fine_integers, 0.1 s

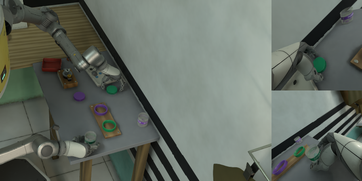R 473 -70 824, 44 77 -46, 87 -50 0, 40, tips 12 12 134, 16 89 136, 7 47 80, -10 43 72. L 577 290 817, 0 0 -100, -100 -8 0, 70, tips 12 -8 134, 25 -95 136, 7 -94 135, -11 -44 71. Camera 454 -1177 2162, 12 73 -67, 99 -6 12
47344,-7017,82381,-19988,-11551,-12181,3995,1222,1182,13410,1614,8935,13570,719,4659,7979,-1030,4311,7175,57747,29043,81726,-23116,21241,-4,7049,1154,-779,13430,2546,-9467,13566,679,-9430,13531,-1066,-4364,7109

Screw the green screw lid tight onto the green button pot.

47345,-7010,82379,-19987,-11552,-12181,3813,1214,1286,13411,1614,8585,13570,721,4660,7990,-1028,4311,7186,57744,29047,81726,-23115,21244,-3,6561,1204,-1029,13430,2546,-9167,13566,679,-8980,13531,-1065,-4364,7119
